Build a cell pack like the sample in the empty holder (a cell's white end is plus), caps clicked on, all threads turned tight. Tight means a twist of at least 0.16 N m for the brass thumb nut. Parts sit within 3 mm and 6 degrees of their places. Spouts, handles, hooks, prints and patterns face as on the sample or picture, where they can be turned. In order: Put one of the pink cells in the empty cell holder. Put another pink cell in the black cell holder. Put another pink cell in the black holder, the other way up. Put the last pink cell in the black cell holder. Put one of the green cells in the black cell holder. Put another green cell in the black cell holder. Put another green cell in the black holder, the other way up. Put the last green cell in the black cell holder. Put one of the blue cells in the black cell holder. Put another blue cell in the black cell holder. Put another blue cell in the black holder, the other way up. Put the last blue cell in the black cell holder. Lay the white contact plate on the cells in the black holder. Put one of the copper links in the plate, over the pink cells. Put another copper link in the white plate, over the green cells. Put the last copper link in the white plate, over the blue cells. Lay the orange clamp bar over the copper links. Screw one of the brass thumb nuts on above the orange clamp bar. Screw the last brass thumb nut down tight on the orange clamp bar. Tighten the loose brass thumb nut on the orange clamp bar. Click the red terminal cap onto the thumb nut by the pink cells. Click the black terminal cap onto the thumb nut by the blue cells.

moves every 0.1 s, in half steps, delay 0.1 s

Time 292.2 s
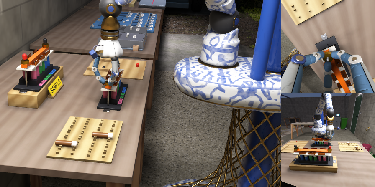C523 R479614543500600500468501595020t500481646i515508646m484508646e542501552

R501496502501606502500e515514462
R500498500500606503500
R500498500500606503500i487494494m514492492
R501496502498608501500
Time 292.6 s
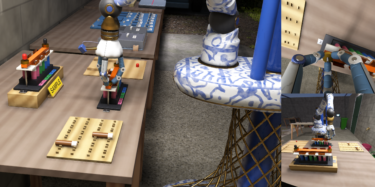C523 R479614544500600500546500589020t500481646i514509646m484508646e545504544

R500496500498606501500
R500496500498606501500
R500496500498606501500
R500498500498598501500
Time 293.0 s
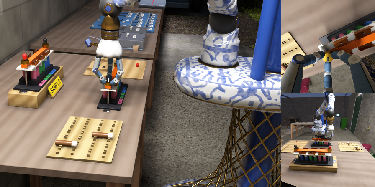C523 R479614544500600500592500539020t500482646i514509647m484509646e547506540

R500496500500562500500
hold
hold
hold
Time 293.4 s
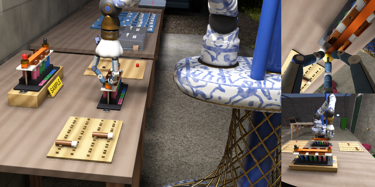C523 R479614544500600500600500503020t500482646i515509647m484509646e548509535

R500498500500500500500t500505498i493496497m507495496
Rt500501500i499500500m501500500
R500496500500502500500t500499500i501500500m499500500
R500496500500500500500t500498500i501501500m499500500
R500496500500488500500t500498499i502501499m498501499
R500496500500472500500t500497499i502501499
